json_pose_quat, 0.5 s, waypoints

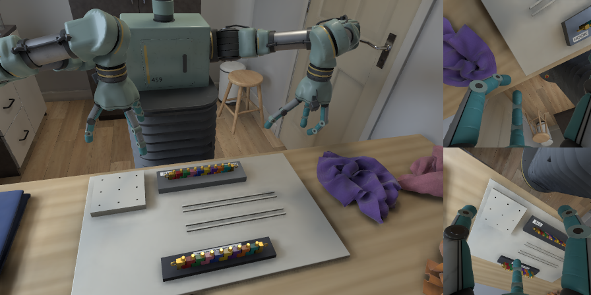R 390 -146 174, 0 0 -100, 1 100 0, 142, tips 0 -82 147, 71 41 146, -71 41 146. L 427 334 162, 0 0 -100, -1 -100 0, 86, tips 0 111 126, 18 -10 146, -18 -10 147. Base. Camera 987 -84 584, -75 24 -62, 26 96 6
{"right": {"position": [0.390, -0.146, 0.174], "rotation": [0.000, -0.006, -1.000, -0.001], "gripper": 0.142, "thumb": [0.000, -0.082, 0.147], "index": [0.071, 0.041, 0.146], "middle": [-0.071, 0.041, 0.146]}, "left": {"position": [0.427, 0.334, 0.162], "rotation": [0.002, 1.000, -0.006, 0.000], "gripper": 0.086, "thumb": [0.000, 0.111, 0.126], "index": [0.018, -0.010, 0.146], "middle": [-0.018, -0.010, 0.147]}, "base": [0.000, 0.000, 0.000]}

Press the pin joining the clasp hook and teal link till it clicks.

{"done": true}
